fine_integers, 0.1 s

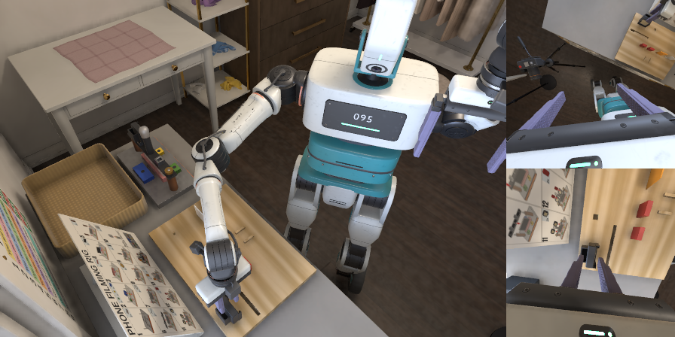R 596 -227 115, 0 0 -100, -86 51 0, 35. L 325 183 536, 0 0 -100, 0 -100 0, 128. Base. Camera 915 -40 1052, -63 -22 -75, -32 95 -1
59552,-22658,11489,15507,-27292,29,3524,32480,18287,53595,31395,16,4,12800,0,0,0

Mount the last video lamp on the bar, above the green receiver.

59552,-22659,10989,15509,-27294,30,3524,32478,18286,53598,31395,16,6,12800,-1,-1,0
